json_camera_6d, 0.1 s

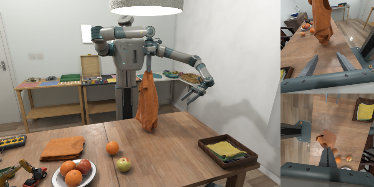R 59 -164 1223, -1 95 32, 29 31 -91, 2. L 370 62 1411, -78 62 -5, -29 -30 91, 80. Base. Camera 712, 0 -95 -32
{"right": {"position": [0.059, -0.164, 1.223], "rotation": [0.956, -0.086, 0.279, 0.292, 0.307, -0.906], "gripper": 0.002}, "left": {"position": [0.370, 0.062, 1.411], "rotation": [-0.547, -0.726, -0.416, -0.295, -0.298, 0.908], "gripper": 0.080}, "base": [0.000, 0.000, 0.000]}

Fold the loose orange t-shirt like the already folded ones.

{"right": {"position": [0.060, -0.187, 1.215], "rotation": [0.956, -0.087, 0.281, 0.294, 0.306, -0.905], "gripper": 0.000}, "left": {"position": [0.370, 0.038, 1.403], "rotation": [-0.547, -0.727, -0.416, -0.295, -0.298, 0.908], "gripper": 0.080}, "base": [0.000, 0.000, 0.000]}
